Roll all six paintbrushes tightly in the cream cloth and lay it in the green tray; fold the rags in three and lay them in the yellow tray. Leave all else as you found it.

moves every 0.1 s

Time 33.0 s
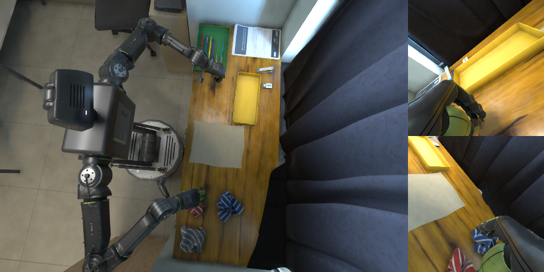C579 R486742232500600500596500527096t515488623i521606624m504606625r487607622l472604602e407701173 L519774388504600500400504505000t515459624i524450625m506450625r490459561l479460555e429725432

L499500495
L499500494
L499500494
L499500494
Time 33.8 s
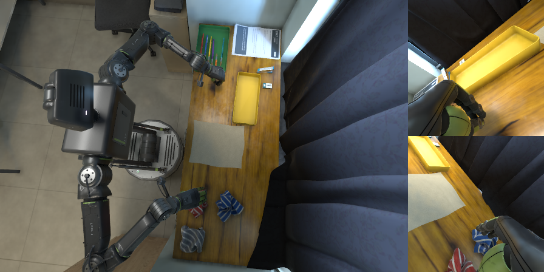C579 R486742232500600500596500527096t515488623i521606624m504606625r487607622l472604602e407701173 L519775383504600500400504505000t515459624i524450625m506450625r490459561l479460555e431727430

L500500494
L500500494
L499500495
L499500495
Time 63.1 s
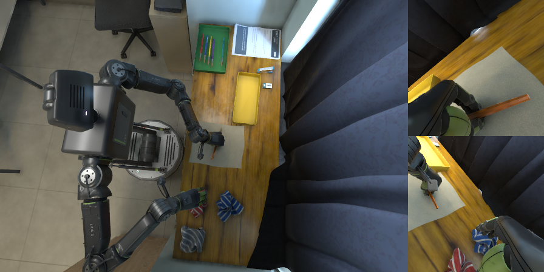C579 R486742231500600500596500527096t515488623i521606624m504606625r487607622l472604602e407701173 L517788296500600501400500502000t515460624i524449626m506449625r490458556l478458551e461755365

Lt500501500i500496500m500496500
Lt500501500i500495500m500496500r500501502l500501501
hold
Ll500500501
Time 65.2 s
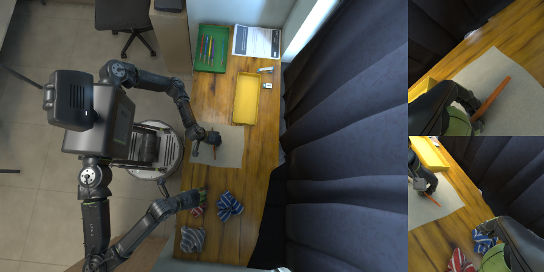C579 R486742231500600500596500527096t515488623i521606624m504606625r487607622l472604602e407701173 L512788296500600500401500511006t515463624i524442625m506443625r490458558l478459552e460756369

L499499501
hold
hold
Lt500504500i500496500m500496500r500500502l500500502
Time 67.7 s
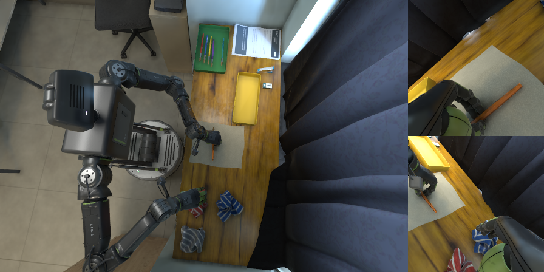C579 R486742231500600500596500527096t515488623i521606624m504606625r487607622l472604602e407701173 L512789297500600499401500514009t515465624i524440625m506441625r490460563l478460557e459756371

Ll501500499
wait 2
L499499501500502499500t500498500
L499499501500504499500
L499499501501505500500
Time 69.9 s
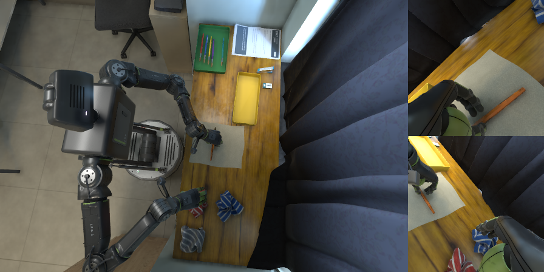C579 R486742231500600500596500527096t515488623i521606624m504606625r487607622l472604602e407701173 L512785297500600500402500521016t515469624i524437625m506438625r490460566l478461559e460755373

L499472509
L500474522500499500500e505489517
L500481537e500491530
L500489546500498500500e493494538
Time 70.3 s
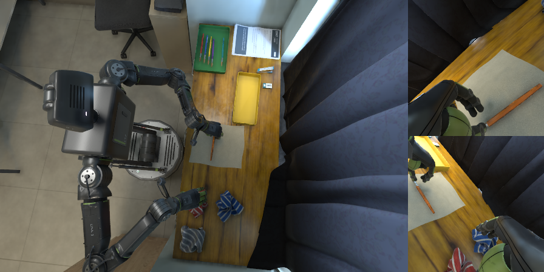C579 R486742231500600500596500527096t515488623i521606624m504606625r487607622l472604602e407701173 L513776308501600500402501520016t515469624i524437625m506438625r490460566l478461559e462751380

L500495548
L500498549500499500500
L500500549500499501500
L500499549500498501500
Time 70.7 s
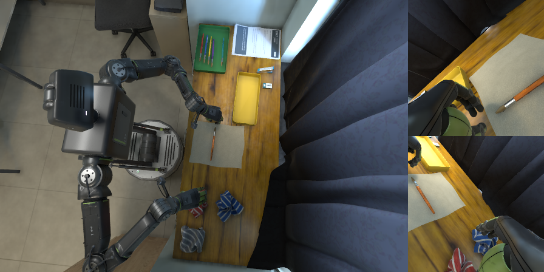C579 R486742231500600500596500527096t515488623i521606624m504606625r487607622l472604602e407701173 L513775329500600500402500518016t515469624i524437625m506438625r490460566l478461559e455749397

L500498548500498500500
L499498548
L500499549500499500500
L500499549500498500500
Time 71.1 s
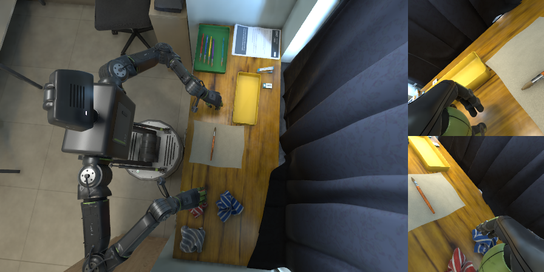C579 R486742231500600500596500527096t515488623i521606624m504606625r487607622l472604602e407701173 L513775350500600500401500515016t515469624i524437625m506438625r490460566l478461559e445744412

L500499549e476479532
L500498548500499500500
L500498548500498500500
L500498548
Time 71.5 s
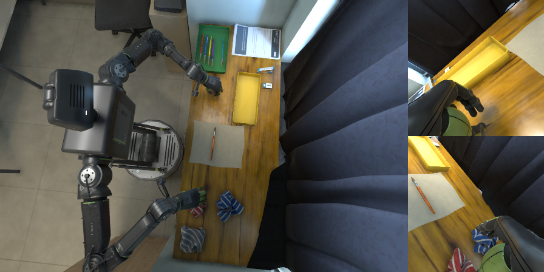C579 R486742232500600500596500527096t515488623i521606624m504606625r487607622l472604602e407701173 L513775371500600500401500513016t515469624i524437625m506438625r490460566l478461559e435735425

L500498549500498500500
L500499548
L500499548500499500500
L500498548500499500500
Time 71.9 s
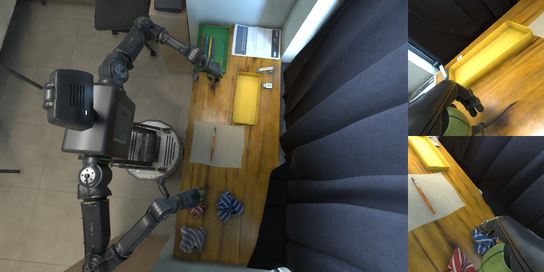C579 R486742232500600500596500527096t515488623i521606624m504606625r487607622l472604602e407701173 L513775391500600500401500511016t515469624i524437625m506438625r490460566l478461559e425725433

L500498548500498500500
L500498547
L500499547500498500500
L500499548
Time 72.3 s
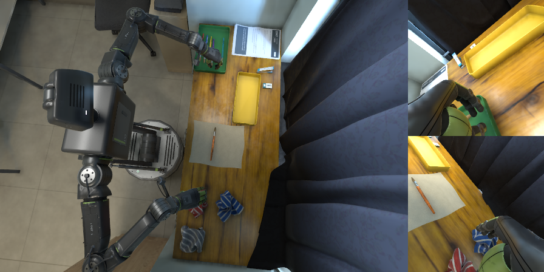C579 R486742232500600500596500527096t515488623i521606624m504606625r487607622l472604602e407701173 L513775412500600500400500508016t515469624i524437625m506438625r490460566l478461559e418715437

L499500548500499500500
L500503547500499500500
L500507544
L500511538501499500500
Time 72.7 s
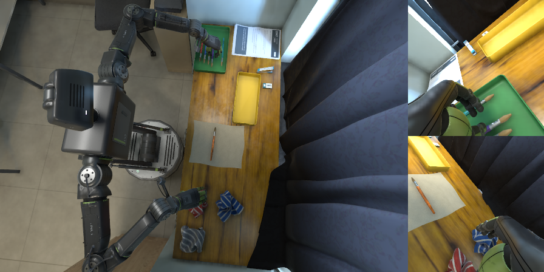C579 R486742232500600500596500527096t515488623i521606624m504606625r487607622l472604602e407701173 L514777432500600499400500507016t515469624i524437625m506438625r490460566l478461559e416711438

L501513530
L500512521
L500508514
L500503507
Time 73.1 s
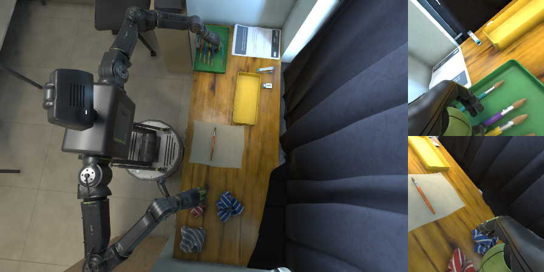C579 R486742232500600500596500527096t515488623i521606624m504606625r487607622l472604602e407701173 L514781440500600500400500507016t515469624i524437625m506438625r490460566l478461559e417715437

L500500502
hold
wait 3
L499499498
hold
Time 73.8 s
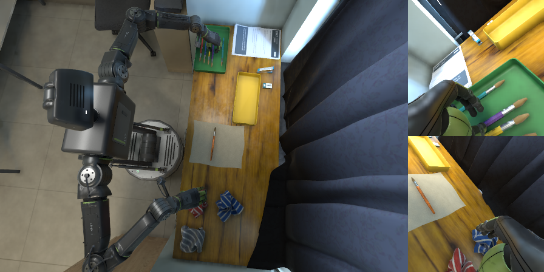C579 R486742232500600500596500527096t515488623i521606624m504606625r487607622l472604602e407701173 L514782441500600500400500507016t515469624i524437625m506438625r490460566l478461559e417715437

hold
hold
L500500499
L501502499500501501500
L501505500500501502500
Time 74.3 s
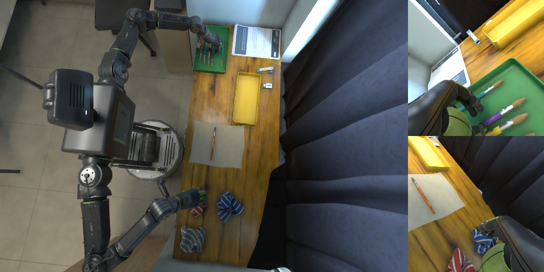C579 R486742232500600500596500527096t515488623i521606624m504606625r487607622l472604602e407701173 L514783440499600500400499507016t515469624i524437625m506438625r490460566l478461559e418716437

L501507500500500502500
L501508500500500502500
L501507500500501502500
L502506500
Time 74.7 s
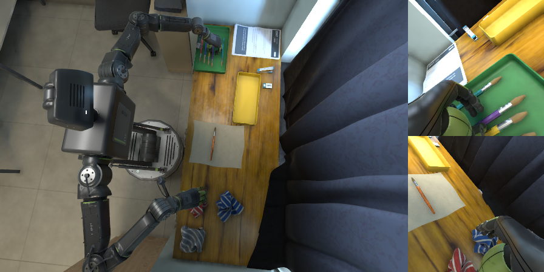C579 R486742232500600500596500527096t515488623i521606624m504606625r487607622l472604602e407701173 L515787441496600500400496508016t515469624i524437625m506438625r490460566l478461559e420719436

L504506499500500501500
L504504499
L503502499
L501500500
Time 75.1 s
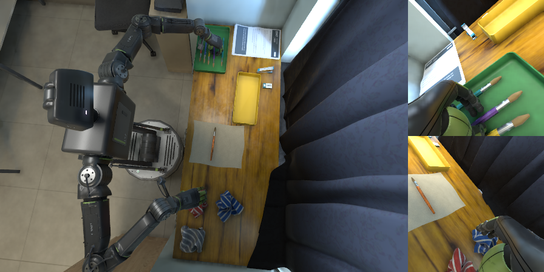C579 R486742232500600500596500527096t515488623i521606624m504606625r487607622l472604602e407701173 L516788441495600500400495508016t515469624i524437625m506438625r490460566l478461559e422722435

hold
hold
hold
L500499499
L500500499
hold
L499500500
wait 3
Lt500495500i500505500m500505500
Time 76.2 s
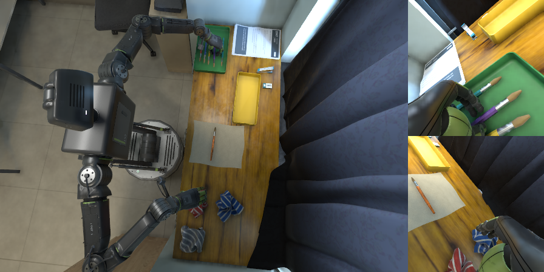C579 R486742232500600500596500527096t515488623i521606624m504606625r487607622l472604602e407701173 L516789441495600500400495508016t515469624i524438625m506438625r490460566l478461559e422723434

hold
Lt500499500i500501500m500501500
Lt500498499i499501499m500501499r500500499l501500499
Lr500500498
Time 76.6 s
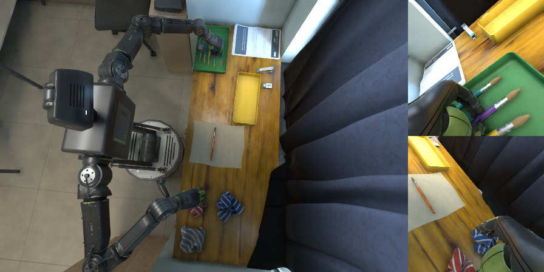C579 R486742232500600500596500527096t515488623i521606624m504606625r487607622l472604602e407701173 L516789441495600500400495508009t515465624i524441625m507441625r490460566l479461559e422723434

Lt500497500i500502500r500500497l500500498
hold
hold
hold
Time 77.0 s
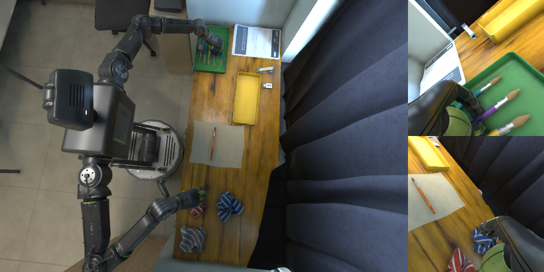C579 R486742232500600500596500527096t515488623i521606624m504606625r487607622l472604602e407701173 L516789441495600500400495508009t515465625i524441626m507441625r490460563l478461557e422723435

hold
L499498499r500499499l501500499
L499496499
L500493499
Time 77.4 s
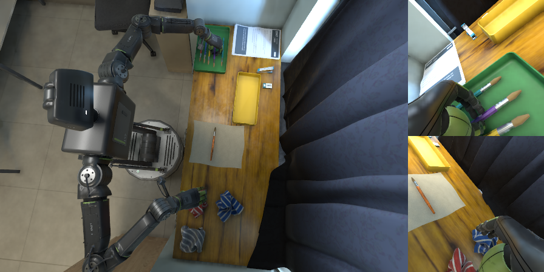C579 R486742232500600500596500527096t515488623i521606624m504606625r487607622l472604602e407701173 L516788441495600500400495508008t515465624i524442626m507442625r490459562l479461556e422722435

L500491499t500497499i499502499m500502500
L500491500
L499493500t500501500i500501500m500500501r500501503l500500503
L499495500i501499501
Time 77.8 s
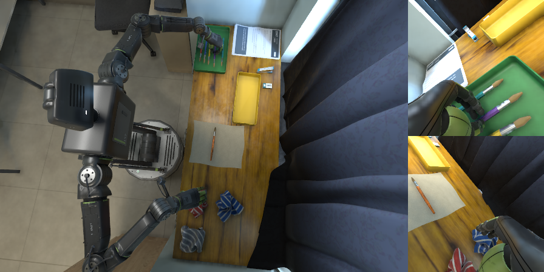C579 R486742232500600500596500527096t515488623i521606624m504606625r487607622l472604602e407701173 L516785441495600500400495508005t515463624i523443625m507443625r490460564l479461558e422721435

Lr500501503l500500502
Ll500500501
hold
L500497499500500501500
L500493499500500502500
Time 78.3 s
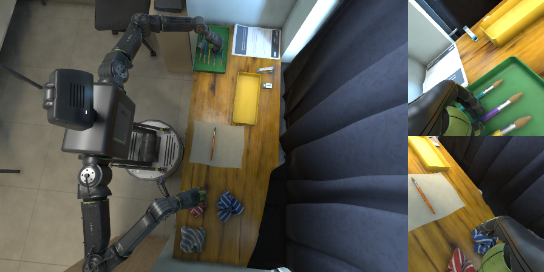C579 R486742232500600500596500527096t515488623i521606624m504606625r487607622l472604602e407701173 L516785441495600500400495508007t515464624i524442626m507442625r490460566l479461559e422721435

L501489499501499503500
L502486499501499504500
L502486498500500504500
L501489499500500503500
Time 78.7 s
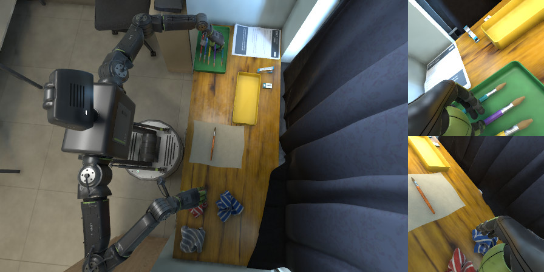C579 R486742232500600500596500527096t515488623i521606624m504606625r487607622l472604602e407701173 L517779440489599500401489507007t515464624i524442626m507442625r490460566l479461559e424721434

L500493499
hold
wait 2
Lt500502501i500496501m500501499
Lt500513503i499484503m499510490
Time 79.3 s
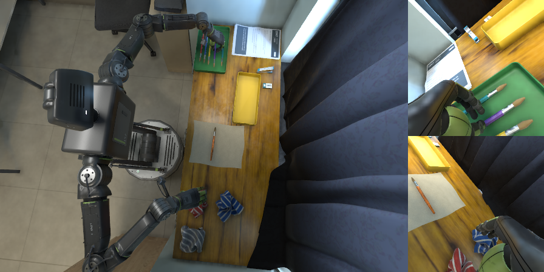C579 R486742232500600500596500527096t515488623i521606624m504606625r487607622l472604602e407701173 L517779440488599501401488507007t515464624i524442626m507442625r490460566l479461559e425721434

Lt500529503i497470503m499517471
Lt501533501i495466500m499514462
Lt500532497i494476497m501504464
Lt500522496i495487497
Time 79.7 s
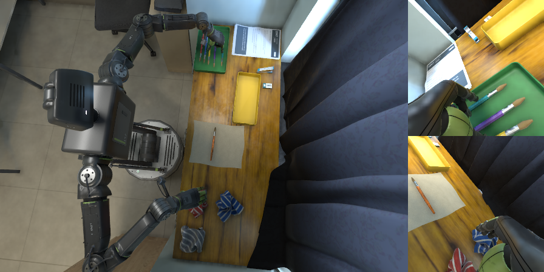C579 R486742232500600500596500527096t515488623i521606624m504606625r487607622l472604602e407701173 L517779440488599501401488507051t515499626i519407628m505459585r490460566l479461559e425721434

Lt500514497i496490497
Li497491497m500499496
Lm500499497
Lt500489502i500509501m500499498
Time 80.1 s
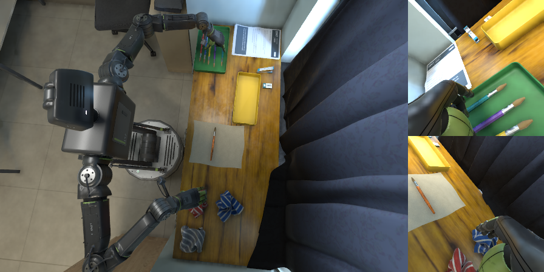C579 R486742232500600500596500527096t515488623i521606624m504606625r487607622l472604602e407701173 L517779440488599501401488507071t515512623i515395624m506457575r490460566l479461559e425721434

Lt500484501i500512501
Lt500486501i500513499
Lt500493500i500511491
Li501512484
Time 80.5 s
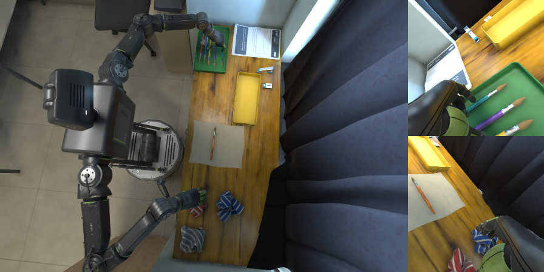C579 R486742232500600500596500527096t515488623i521606624m504606625r487607622l472604602e407701173 L517779440488599501401488507047t516496626i515413623m506457574r490460566l479461559e425721434

Li500504492
Lt500513498i500503492
Lt500497500i500505496
Lt500501500i500501498
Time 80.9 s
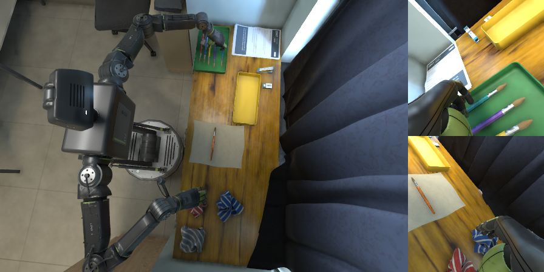C579 R486742232500600500596500527096t515488623i521606624m504606625r487607622l472604602e407701173 L517779440488599501401488507049t515502625i516420611m506457574r490460566l479461559e425721434

Lt500492497i500499499
Lt500492490
Lt500487485i500500499
Lt501483494i501509498m500500498r500499499l500500499
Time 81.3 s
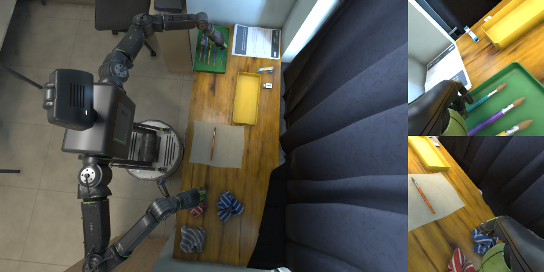C579 R486742232500600500596500527096t515488623i521606624m504606625r487607622l472604602e407701173 L517779440488599501401488507035t516489616i516421609m506457574r490460566l479461559e425721434

Lt500501499i500500501m500499500r500499500l500500501
Lt500501495i500498500m500500501
Lt499504495m500500501r500500501l500500501
hold
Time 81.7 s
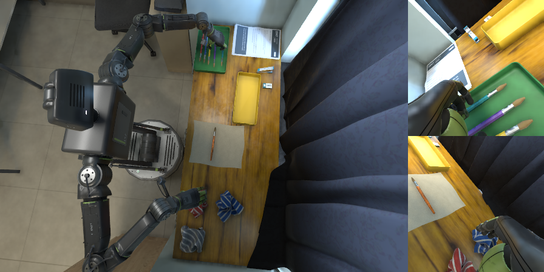C579 R486742232500600500596500527096t515488623i521606624m504606625r487607622l472604602e407701173 L517779440488599501401488507031t516485612i516422609m506456574r490459566l478461560e425721434

Lt500500498
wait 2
Lt500498498i500502499
Lt500499500i500501500
Lt500494499i501507498m500500498r500500498l501500498
Lt501497499i501504500m500501500r499500500l501500500
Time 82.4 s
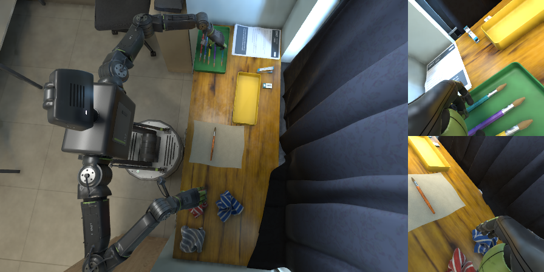C579 R486742232500600500596500527096t515488623i521606624m504606625r487607622l472604602e407701173 L517779440488599501401488507026t516482608i516425607m506456573r490460565l479461559e425721434

Lt501495498i501505498m500500499r500500499l500500499
Lt500500499i500499500m500500501r500500501
Ll500500501
Ll500500501
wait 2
Lt501496500i500505500
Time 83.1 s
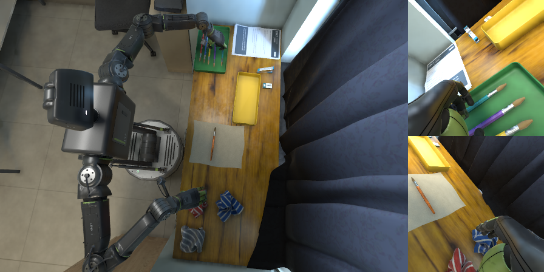C579 R486742232500600500596500527096t515488623i521606624m504606625r487607622l472604602e407701173 L517779440488599501401488507025t516481606i517425607m506457574r490460566l478461560e425721434

hold
Lt501496500
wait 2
Lt499501500i500501500l501500499
Lt500502500l501500500
Lt500500499i500502500
Lt501500500i500500501
